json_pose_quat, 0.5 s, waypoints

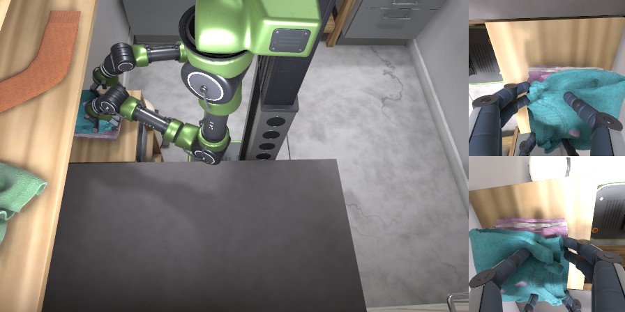R 507 -80 99, 14 10 -98, -99 -4 -14, 54, tips 0 -37 145, 12 35 147, -12 34 147. L 506 41 100, 13 -11 -99, 98 -11 14, 51, tips 0 35 146, 12 -34 147, -12 -33 147. Base. Camera 87 666 1186, -7 -42 -91, -100 1 7
{"right": {"position": [0.507, -0.080, 0.099], "rotation": [0.086, -0.720, 0.689, -0.015], "gripper": 0.054, "thumb": [0.000, -0.037, 0.145], "index": [0.012, 0.035, 0.147], "middle": [-0.012, 0.034, 0.147]}, "left": {"position": [0.506, 0.041, 0.100], "rotation": [0.083, 0.746, 0.661, 0.011], "gripper": 0.051, "thumb": [0.000, 0.035, 0.146], "index": [0.012, -0.034, 0.147], "middle": [-0.012, -0.033, 0.147]}, "base": [0.000, 0.000, 0.000]}

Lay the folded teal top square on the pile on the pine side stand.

{"right": {"position": [0.498, -0.081, 0.118], "rotation": [0.103, -0.712, 0.693, -0.030], "gripper": 0.072, "thumb": [0.000, -0.046, 0.145], "index": [0.012, 0.044, 0.147], "middle": [-0.012, 0.044, 0.147]}, "left": {"position": [0.498, 0.043, 0.118], "rotation": [0.104, 0.738, 0.667, 0.026], "gripper": 0.066, "thumb": [0.000, 0.042, 0.146], "index": [0.012, -0.041, 0.147], "middle": [-0.012, -0.041, 0.147]}}
